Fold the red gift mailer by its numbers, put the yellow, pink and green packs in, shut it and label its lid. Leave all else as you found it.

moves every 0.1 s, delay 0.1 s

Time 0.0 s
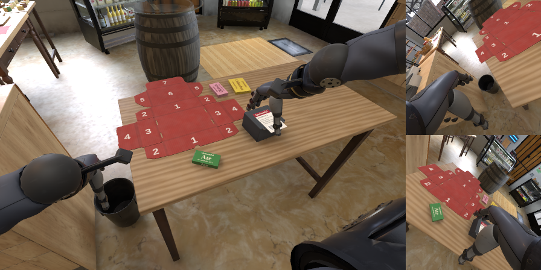C545 R542590355500600500456500590096t515488623i521606624m504606625r487607622l472604602e603498289 L435613317500600500545500410096t515512623i521394624m504394625r487393622l472396602e380579250 E474546

hold
R500497500 L500497500
R500490500e500491500 L500490500e500491500
R500484500e500483501 L500484500e500483500
R500482499e500481502 L500483500e500481499
R500488499e501487501 L500488499e500487499
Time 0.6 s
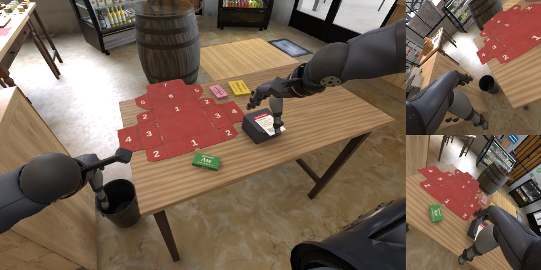C545 R542590355500600500456500590096t515488623i521606624m504606625r487607622l472604602e603498289 L435613317500600500545500410096t515512623i521394624m504394625r487393622l472396602e380579250 E474546

R500495500
hold
hold
hold
L500499500
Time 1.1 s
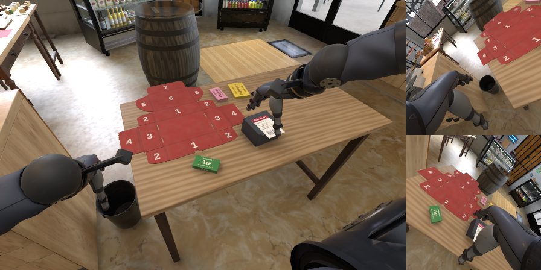C545 R542590355500600500456500590096t515488623i521606624m504606625r487607622l472604602e603498289 L435613317500600500545500410096t515512623i521394624m504394625r487393622l472396602e380579250 E474546

B500500499
B500500494
B500500485
B500500474
B500500464
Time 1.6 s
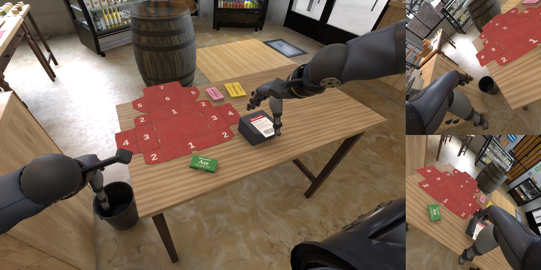C545 R542590355500600500456500590096t515488623i521606624m504606625r487607622l472604602e603498289 L435613317500600500545500410096t515512623i521394624m504394625r487393622l472396602e380579250 E474546

R502500499 L502499500 B500500456
B500500448
B500500441
L500500500 B500500435
R501500500 B500500430
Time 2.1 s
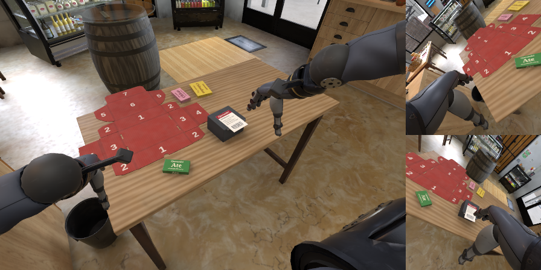C545 R542590355500600500455500590096t515488623i521606624m504606625r487607622l472604602e603498288 L436613317500600500545500410096t515512623i521394624m504394625r487393622l472396602e380579251 E474546

L501500500 B500500426
B500500422
B500500420
L500500500 B500500419
B500500420
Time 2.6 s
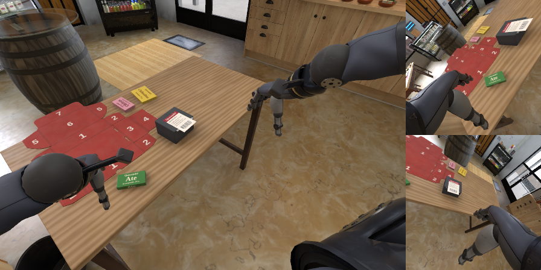C545 R542590355500600500455500590096t515488623i521606624m504606625r487607622l472604602e603498288 L436613317500600500545500410096t515512623i521394624m504394625r487393622l472396602e380579251 E474546

B500500422
B500500425
B500500428
B500500433
B500500439
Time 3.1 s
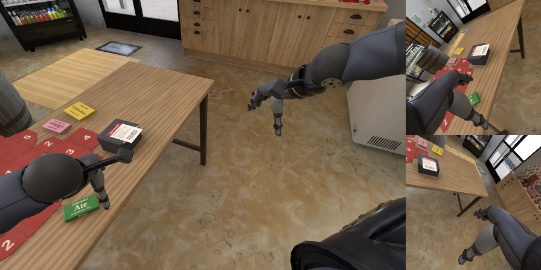C545 R542590355500600500456500590096t515488623i521606624m504606625r487607622l472604602e603498288 L436613317500600500545500410096t515512623i521394624m504394625r487393622l472396602e380579251 E474546

B500500447
B500500455
L499500499 B500500463
R499499500 B500500472
B500500482
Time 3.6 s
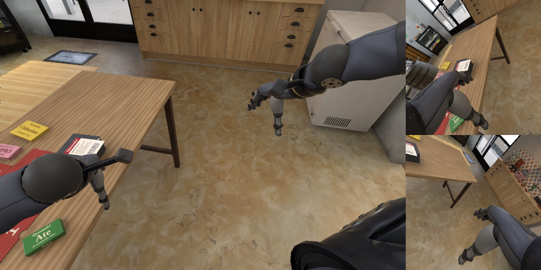C545 R542590355500600500455500590096t515488623i521606624m504606625r487607622l472604602e603498288 L436613317500600500545500410096t515512623i521394624m504394625r487393622l472396602e380579251 E474546

R498500500 L499500499 B500500491
L498500499 B504500496
B515500496
B528500492
B540500487
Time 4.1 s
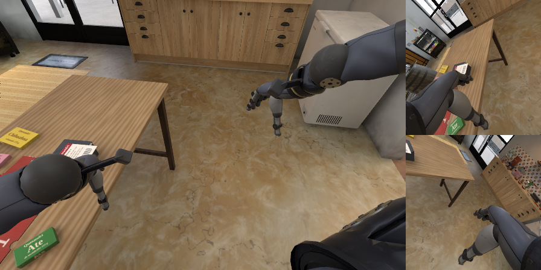C545 R542589356500600500456499590096t515488623i521606624m504606625r487607622l472604602e602498290 L435613317500600501545501410096t515512623i521394624m504394625r487393622l472396602e379579252 E474546

B550499483
B557499480
B561499480
B562499481
B560499480
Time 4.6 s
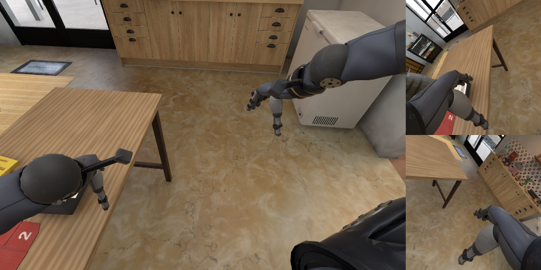C545 R542590355500600500456500590096t515488623i521606624m504606625r487607622l472604602e603498289 L435613317500600500545500410096t515512623i521394624m504394625r487393622l472396602e380579250 E474546

B556499482
B548499485
B538499488
B525500492
B512500497
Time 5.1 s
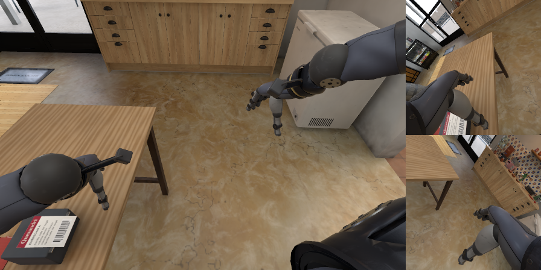C545 R542590355500600499456501590096t515488623i521606624m504606625r487607622l472604602e603498287 L435613317500600499545499410096t515512623i521394624m504394625r487393622l472396602e380579249 E474546

B504500503
B504500511
B509500522
B514500533
R496501504 L497502503 B519500542
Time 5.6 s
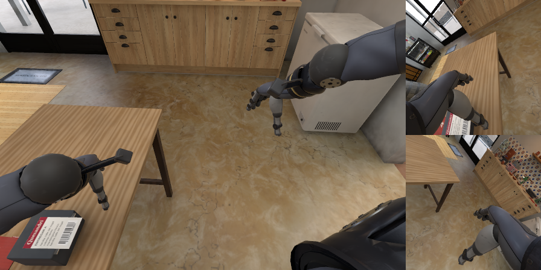C545 R542590356500600500456500590096t515488623i521606624m504606625r487607622l472604602e602498289 L435613317500600500545500410096t515512623i521394624m504394625r487393622l472396602e379579251 E474546

B523501551
L499500499 B526501559
R499500499 B528502565
B530502570
B533502574
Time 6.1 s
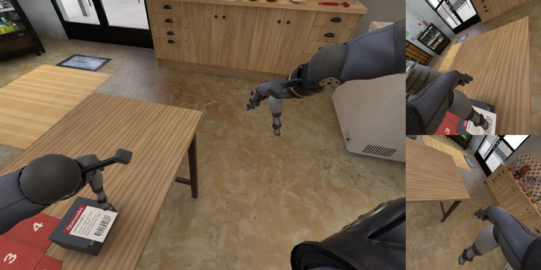C545 R541590356500600500456500590096t515488623i521606624m504606625r487607622l472604602e602498289 L435613317500600500545500410096t515512623i521394624m504394625r487393622l472396602e379579250 E474546

L498500500 B535502576
B535503580
R498499500 B535503581
B535503578
B534502575
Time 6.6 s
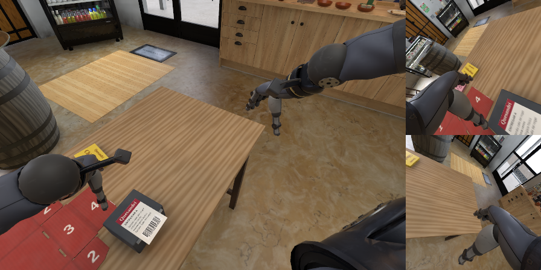C545 R541590356500600500455500590096t515488623i521606624m504606625r487607622l472604602e603498289 L435613317500600500545500410096t515512623i521394624m504394625r487393622l472396602e379579250 E474546

R501500499 B532502572
B530502568
B527502562
L500500499 B524502554
L501500499 B520501545
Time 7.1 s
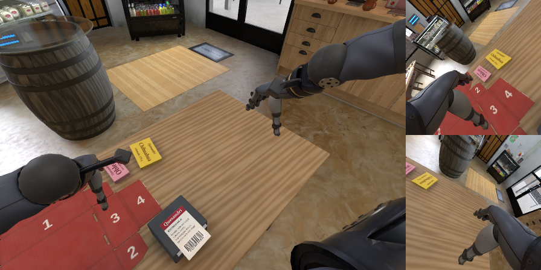C545 R541590355500600500456500590096t515488623i521606624m504606625r487607622l472604602e603498289 L435613317500600500545500410096t515512623i521394624m504394625r487393622l472396602e380579249 E474546

B517501536
R503500499 L502499499 B512501527
B508501518
R502499498 L502499500
hold
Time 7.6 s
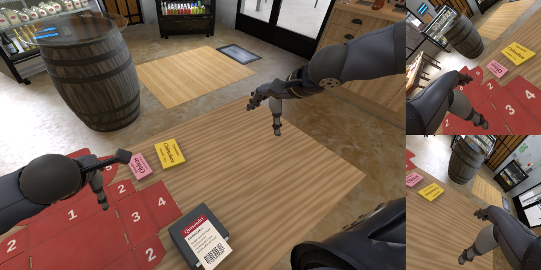C545 R542590355500600500456500590096t515488623i521606624m504606625r487607622l472604602e603498288 L435613317500600500545500410096t515512623i521394624m504394625r487393622l472396602e380579250 E474546

hold
hold
hold
hold
B500500500 E507501
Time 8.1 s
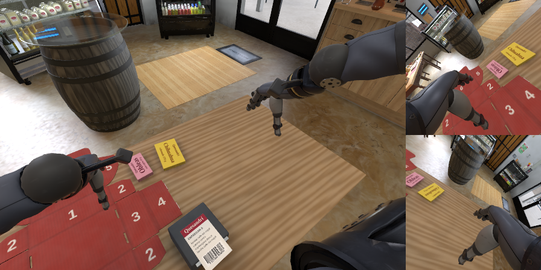C545 R542590355500600500456500590096t515488623i521606624m504606625r487607622l472604602e603498288 L435613317500600500545500410096t515512623i521394624m504394625r487393622l472396602e380579250 E474546

E528503
E560505
E593508
E617511
E626512
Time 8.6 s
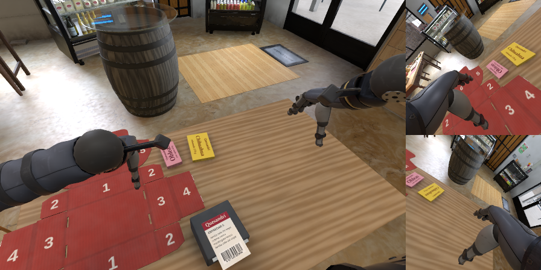C547 R581589335500600500488500599096t515488623i521606624m504606625r487607622l472604602e616497251 L468613334500600500512500401096t515512623i521394624m504394625r487393622l472396602e393578290 E493547

E617511
E592508
E557505
hold
hold
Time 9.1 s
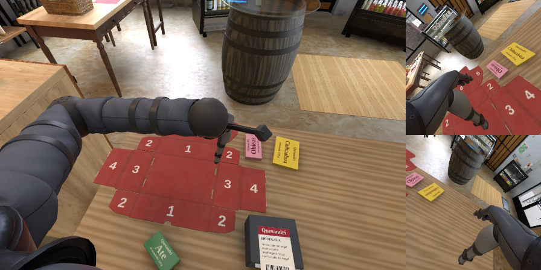C549 R618588289500600500533500594096t515488623i521606624m504606625r487607622l472604602e613497198 L517612338500600500467500406096t515512623i521394624m504394625r487393622l472396602e430578332 E519550

hold
hold
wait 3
Re509514491
Re518528484
Re520535482
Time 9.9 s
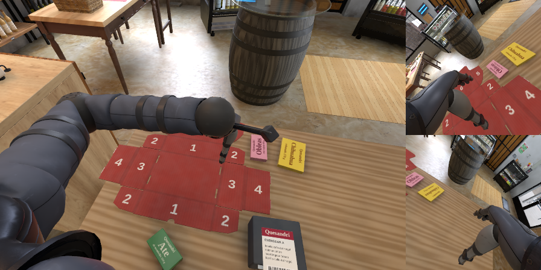C549 R619588287500600500534500594096t515488623i521606624m504606625r487607622l472604602e617502193 L518612338500600500466500406096t515512623i521394624m504394625r487393622l472396602e431577332 E520550

Re519536484
Re517537487
Re516537489
Re514537492
Re512535494
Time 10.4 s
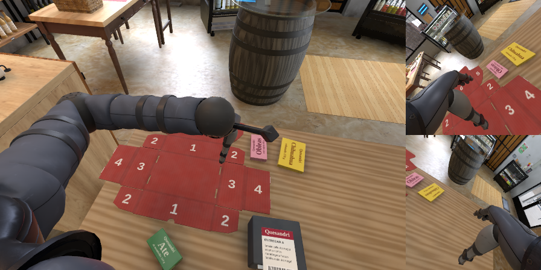C549 R619588287500600500534500594096t515488623i521606624m504606625r487607622l472604602e625523186 L518612338500600500466500406096t515512623i521394624m504394625r487393622l472396602e431578332 E520550

Re510534495
Re508530498
Re506526499
Re505523500
Re504520499
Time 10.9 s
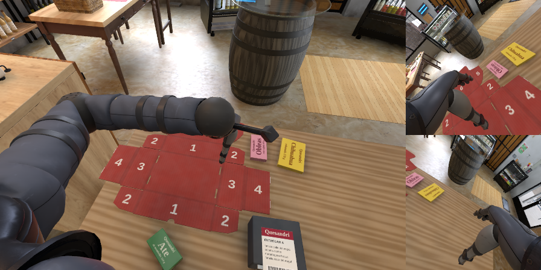C549 R619588287500600500534500594096t515488623i521606624m504606625r487607622l472604602e629538185 L518612338500600500466500406096t515512623i521394624m504394625r487393622l472396602e431577332 E520550

Re503515501
Re502512501
Re502511501
hold
Re502509501
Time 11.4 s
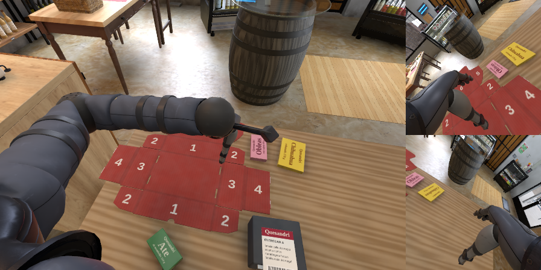C549 R619589287500600500534500594096t515488623i521606624m504606625r487607622l472604602e630544186 L518612338500600500466500406096t515512623i521394624m504394625r487393622l472396602e431578332 E520550

hold
R490502508501499500500 L490502508501504499500
R474507521503497500500 L474506521502510498500
R463509531504495499500 L462510530502514497500
R460509533504495499500 L460510532503515496500
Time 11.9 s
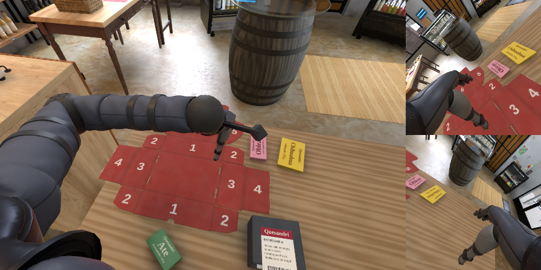C549 R611591293500600503531497595096t515488623i521606624m504606625r487607622l472604602e634552196 L511614344501600502457502410096t515512623i521394624m504394625r487393622l472396602e415576328 E520550

R461510532504495500500 L461509532503515497500
R463510531504495500500e504524549 L462508531503514497500
R463510531504495500500e501521549 L463509530503514497500
R462510531504495500500e496523549 L462510530503515496500
R461510532504495500500e492523549 L461510531503515496500
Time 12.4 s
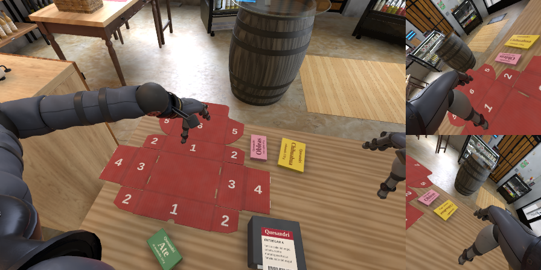C549 R591596311500599510522490597096t515488623i521606624m504606625r487607622l472604602e635565223 L490619361508600506434509426096t515512623i521394624m504394625r487393622l472396602e391569314 E520550

R462510532504495500500 L461509532503515497500
R464510530505495499500 L463509531503515497500
R466510529504496500500 L465509529503514497500
R465509529504495500500 L465509529503514497500
R463509530504495500500 L463508530503514497500
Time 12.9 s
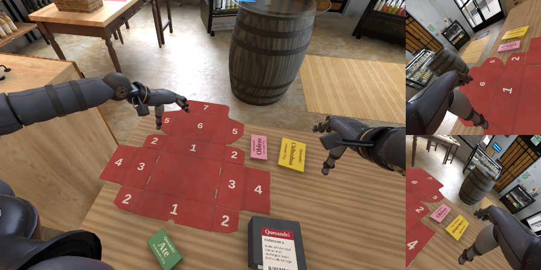C549 R571601328499599517513483598096t515488623i521606624m504606625r487607622l472604602e628576246 L470624378516599507417517447096t515512623i521394624m504394625r487393622l472396602e386566308 E520550

R462510531504495500500 L463509531503515497500
R462510531505495500500e476512534 L463509531503516497500
R463510531505495500500 L470508525503513497500
R463510531504495500500 L485503512
R463510531504495500500 L497501502501502500500
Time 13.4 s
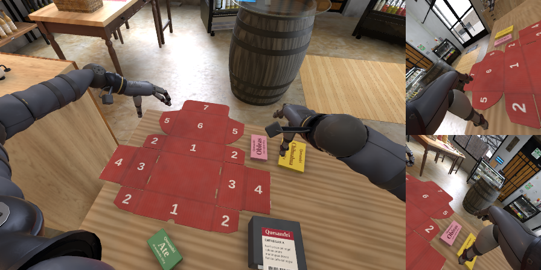C549 R550607345497597524504476597096t515488623i521606624m504606625r487607622l472604602e614583265 L452628393523597507408524469096t515512623i521394624m504394625r487393622l472396602e392573312 E520550

R463509531505495500500 L500499499
R463510531505495500500e470506525
R462510531505495500500e469504524
R462510531505495500500e467504522
R463510531505495500500e468499522
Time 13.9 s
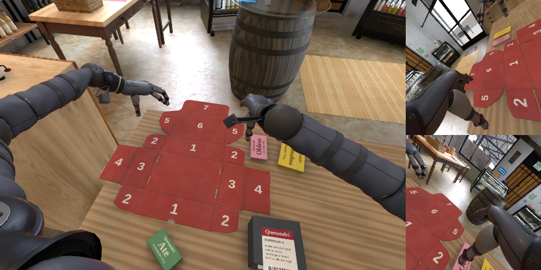C549 R529612363495595531494468595096t515488623i521606624m504606625r487607622l472604602e596587279 L452628393523597507408524470096t515512623i521394624m504394625r487393622l472396602e392572312 E520550

R464510531504495500500e467497521
R464510532504495500500e464499519
R463510532505495500500e462500517
R463510531505495500500e460498516
R463509531505496500500e459492516 L500500500
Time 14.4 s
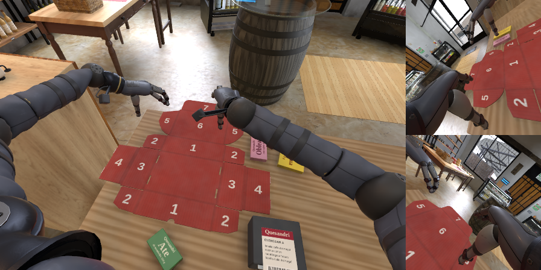C549 R509618381493592538485461591096t515488623i521606624m504606625r487607622l472604602e576586289 L452628393523597507408524470096t515512623i521394624m504394625r487393622l472396602e392573312 E520550

R463510531505496500500e457483517
R471508526504496501500e464482513
R486503514
hold
hold
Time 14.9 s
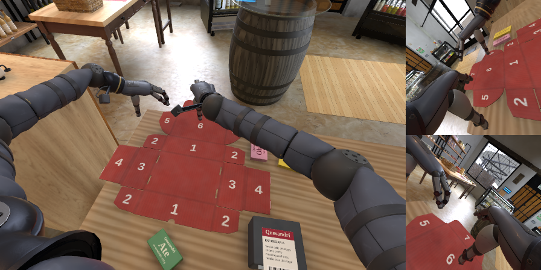C549 R494622393490590542480456588096t515488623i521606624m504606625r487607622l472604602e562580294 L452629393523597507408524470096t515512623i521394624m504394625r487393622l472396602e393573312 E520550

R502499499500500500500
hold
hold
hold
Li498500500m500512501r500507501l500501501
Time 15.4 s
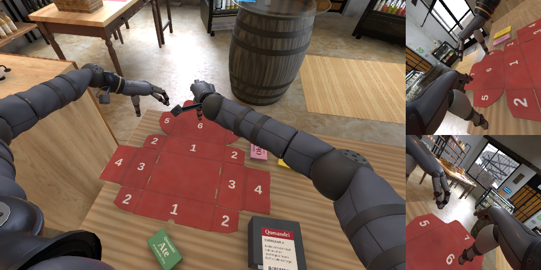C549 R494622393490590542480456588096t515488623i521606624m504606625r487607622l472604602e562580295 L452629393523597507408524470096t515512623i521394624m504394625r487393622l472396602e393573312 E520550

Li496500500m500543488r500533498l502518507
Li495500500m501558464r501561474l505549500
Lm502544455r502555453l507563474
Li498500500m502520465r500530452l504543454
Lm501505485r500508472l501515461
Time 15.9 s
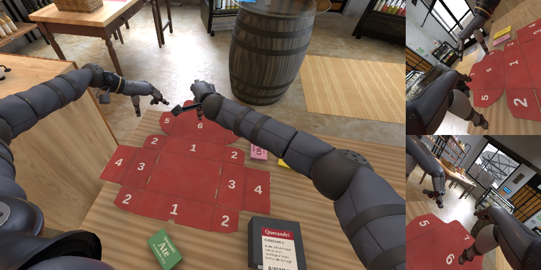C549 R494622393490590542480456588096t515488623i521606624m504606625r487607622l472604602e562580295 L452629393523597507408524470073t515512623i516396624m505454586r488458587l478456592e392573312 E520550

Lm500502493r501501488l500501482
Lm500500495l501500494
Rm500499500 Lr501499497l501500496
Ri498500500m500488501r500494501l500499500
Ri496500500m500457488r500467498l502482507 Lr500500499
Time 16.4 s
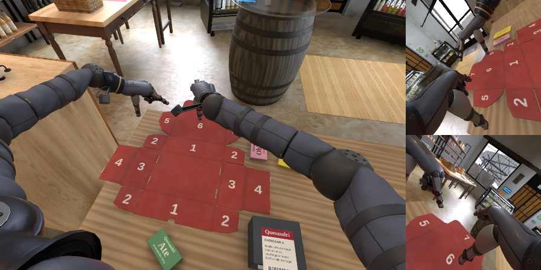C549 R494622393490590542480456588096t515488623i521606624m504606625r487607622l472604602e562580295 L452629393523597507408524470072t515512623i515394624m506456574r490460567l479461561e392573312 E520550

Ri495500500m501442464r502438474l505451500
Rm502456455r502445453l507438474
Ri498500500m502480465r503469452l505456455
Rm501495485l503484459
Rm501498493r500499491
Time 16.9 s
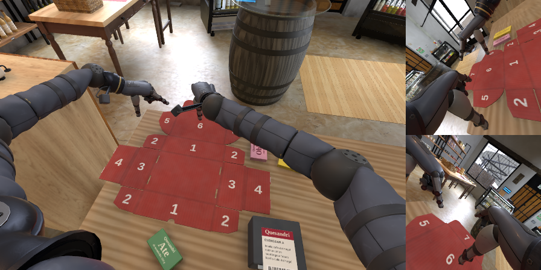C549 R494622393490590542480456588072t515488623i516605624m506544580r490540575l478538572e562580295 L452629393523597507408524470072t515512623i515394624m506456574r490460566l479461560e392573312 E520550

Rm500500495r500500498
R501509500r501500498 L509504500t500493502i500507502
R501528501l500500498 L527512500t500488501i500511501e509503507
R500541501r500500498 L538518500t500489501i500511501e515508511
R500538500r500501497 L533520501t500490499i500512495
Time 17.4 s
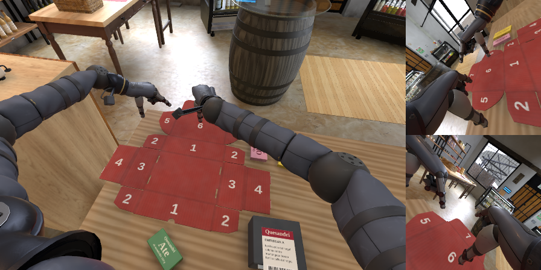C549 R495629393490590542480457588072t515488623i516606624m506544574r490539569l479539560e559585293 L460632393523597507408524470059t515503625i516404626m506456574r490460566l479461560e396575316 E520550

R500529500r500500498 L519519501t500491495i500512488
R499521499r500500499 L503514502t500489488i500513483
R500516499 L493509502t501487487i500507493
R500514500 L490508502t500487496i500508500m500500498r500500498l500500498
R501513500 L490508502t499498495i500500497m500501500r500499500l501500500
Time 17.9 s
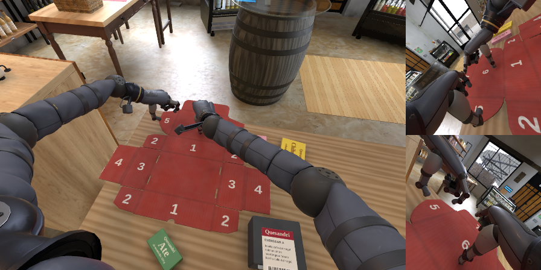C549 R494642393490590542480456588072t514487623i516606624m506544574r490540567l478539559e553589291 L464640394523597507408524470032t516486613i515421612m506456574r490460566l479461560e400579317 E520550

R502513500 L490509503t500497497i501504497r500500499l500500499
Rt503499500 L490511505t501489494i502510495m500500498r500499498l500500498
Rt504497500 L490511505t500502498i500498500m500500501r500500501l500500501
L493508504t500505497i499495498
Rt505497499 L496504503i499492499m500500502r500500502
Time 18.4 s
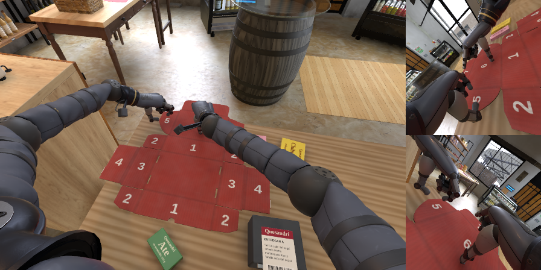C549 R494642393490591540479459589070t512490623i516606624m506544574r490540567l478539559e553589292 L459644395523597508408524470022t516479609i517427609m506457573r490460565l479461559e401581317 E520550

L499502502
Rt506496499 Lt500501500
hold
R502512502t506495499
hold
Rt507495499 L500502504
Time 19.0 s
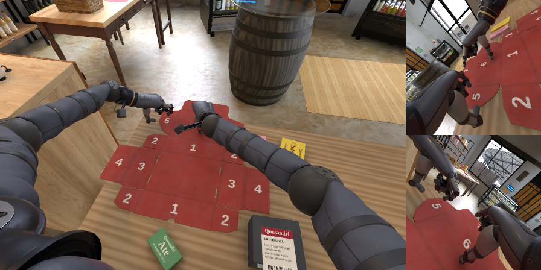C549 R494642393490591540479459589070t514490623i516606624m506544574r490540567l478539559e553588292 L458645396523597508408524470031t516485607i516422608m506457574r490459566l479461560e401581317 E520550

Rt507494498 L500503504
hold
Rt508494497
Rt506494497
Rt504494497
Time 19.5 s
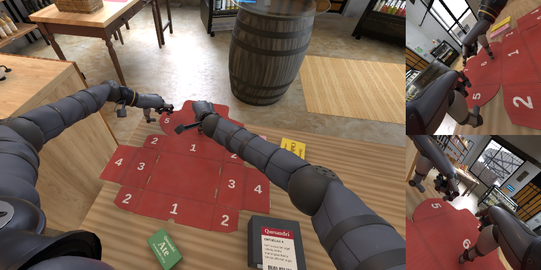C549 R494642394490591540478459588070t515489623i516606624m506544574r490540567l478539559e553588292 L458645396523597507408524470031t516485607i516422608m506457574r490459566l479461560e401582317 E520550

R501513501t503494498 L501507503
R502515501t503493498 L502515505
Rt506493498 L503518505
R503516501t504493497 L502516504
L501510503
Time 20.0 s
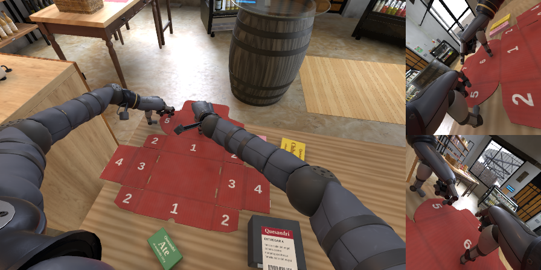C549 R494643394490591540478459588070t512490623i516606624m506544574r490540567l478539559e552588292 L459650397523597507408524470031t516485607i516422608m506457574r490459566l479461560e405585319 E520550

R503515501t505492497 L500505502
L502505503
Rt506491497 L505505504
Rt506490497 L508505504
L510504505
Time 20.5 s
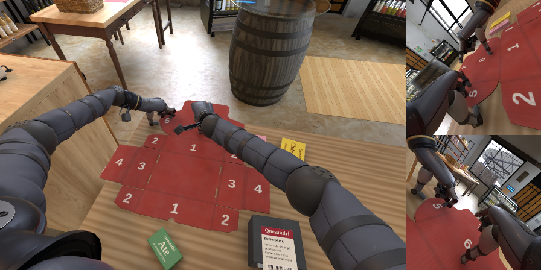C549 R494643394491591540478459588069t511490622i516606624m506544574r490540567l478539559e552589292 L460651398523597508408524470031t516485607i516422608m506457574r490459566l479461560e407585320 E520550

L508503504
Rt506490496 L506500503
Rt506489496 L506496502t499498499e498495501
L506492502e496492501
L508487501t499496498
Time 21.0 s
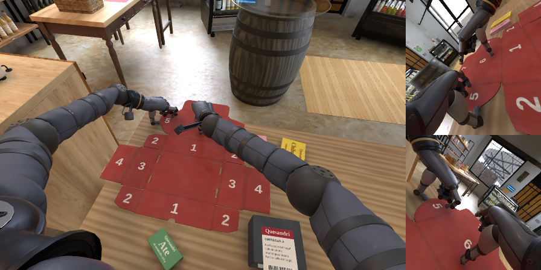C549 R494643394491591540478459589071t512489622i516606624m506544574r490540567l478539559e552588292 L462650398522597507408524470033t516487608i516422608m506457574r490459566l479461560e406583320 E520550

L510484501
L513484501t500495498
Rt506490497 L516485500
L513487500t500501500
Rt503490497 L512488499
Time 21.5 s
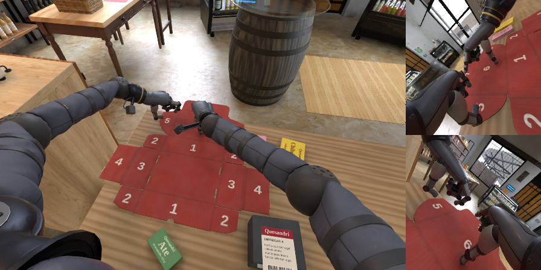C549 R493643394490591540478459589071t513488622i516606624m506544574r490540567l478539559e551588292 L467641397523597508408524470028t516482606i516422608m506457574r490459566l479461560e404580320 E520550

Rt505490496 L509492499
R503516501t506490496
Rt505490496
R504515500
hold
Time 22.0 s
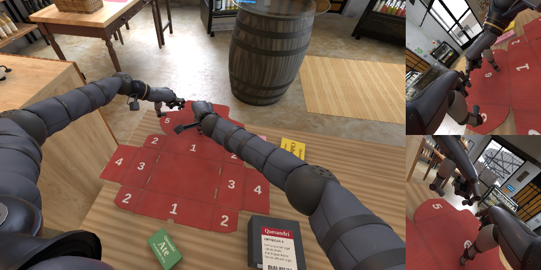C549 R494643394490591540478459589072t512488622i516606624m506544574r490540567l478539559e552588292 L470638397523597508408524470030t515484607i516422608m506457574r490459566l479461560e403579320 E520550

L501502502
L493508502
Rt505491497 L480516503
L474524503500501500500
Rt505491496 L477527503
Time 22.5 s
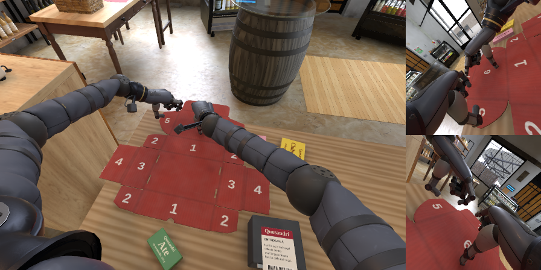C549 R494643394490591540478459589071t512488623i516606624m506544574r490540567l478539559e552588292 L465642397523597508408524470030t515484607i516422608m506457574r490459566l479461560e403581319 E520550

L486525503
L494520503
R503515500t505492497 L499512502
Rt505494498 L500505502
Rt506495498 L502504502
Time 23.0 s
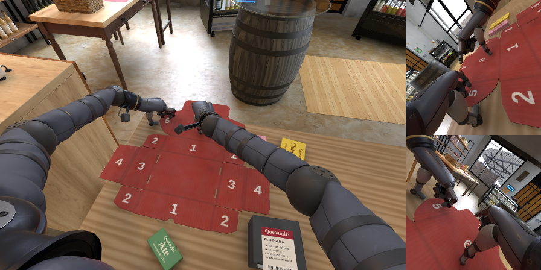C549 R494643394490591540478459589071t513489622i516606624m506544574r490540567l478539559e552589292 L459651398523597508407525471030t515484607i516422608m506457574r490459566l479461560e406585319 E520550

L505504503t501501501
L507504504t501501501
Rt505494498 L508504504
L508504504t501501500
L509505503t500501500
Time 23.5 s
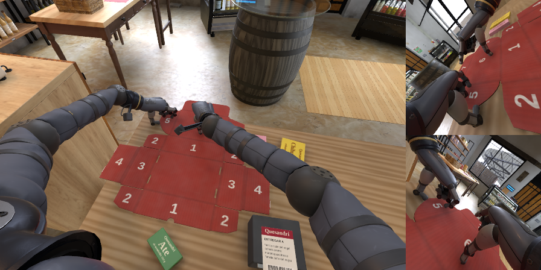C549 R494643394490591540478459588069t513490622i516606624m506544574r490540567l478539559e552589292 L461651399523597508407524471031t516485607i516422608m506457574r490459566l479461560e408585320 E520550

L509505503
Lt499499500
L508505502t499497499
R503513502 Le502499502
Lt500496499
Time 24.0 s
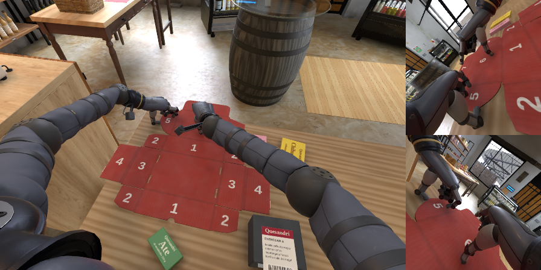C549 R494643394490591540478458588071t512489621i516606624m506544574r490540567l478539559e552589292 L463651399522597508407523471033t516487608i516422608m506457574r490459566l479461560e408585321 E520550

L505505502
L505505502
R502514501 Lt500497499
R502517501 Lt499497499
R503518502 L507505502499501499500t499496499
